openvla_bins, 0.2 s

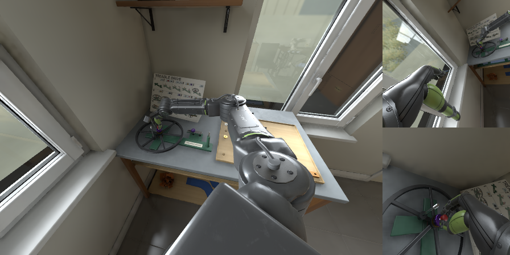R -202 -7 778, -1 69 72, -72 -51 48, 10, tips 16 33 125, 24 57 125, 6 59 125, -10 43 56, -22 42 51. L -319 196 -40, -10 56 82, 35 79 -49, 96, tips 15 12 123, 21 -106 124, 4 -106 125, -13 -107 122, -28 -104 102. Base. Head -48 42. Camera 618, 0 -74 -67

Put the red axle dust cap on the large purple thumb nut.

129 129 128 128 128 128 0 127 129 127 128 128 128 128 128 128 128 128 128 128 128 128 128 128 128 128 128 128 255 128 128 128 128 128 128 128 128 128 128 128 128 128 128 128 128 128 128 128 128
